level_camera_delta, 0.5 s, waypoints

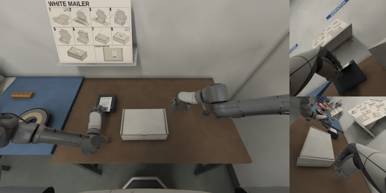R 189 605 390, -7 100 5, -87 -9 49, 10, tips 16 37 134, 25 64 135, 6 64 135, -12 65 131. L -262 679 424, -3 58 82, 2 82 -58, 4, tips 17 -39 135, 25 -59 135, 7 -60 137, -11 -57 132. Base. Head 0 52. Camera 759, 0 78 62, 100 0 0

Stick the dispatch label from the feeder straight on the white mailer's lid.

R499501500500500500499t500500500i500500501m500500500 L500465505500500500496t501489496i499507498m499505498r500505499 B500500500 E500500
